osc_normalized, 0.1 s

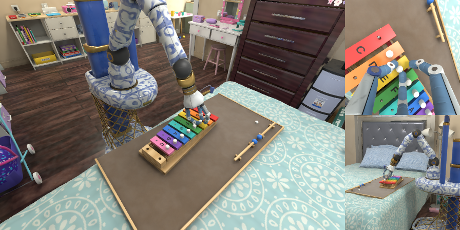R 548 107 99, 37 18 -91, 54 -84 5, 24, tips 0 -20 150, 21 12 147, -14 8 146. Base. Camera 872 -377 597, -56 53 -64, 68 74 1

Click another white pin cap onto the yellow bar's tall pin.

[0.000, 0.000, 0.019, 0.000, 0.000, 0.000, 0.45, 0.000, -0.018, -0.009, 0.013, 0.007, 0.000, -0.016, 0.012, 0.000, 0.000, 0.000, 0.000]
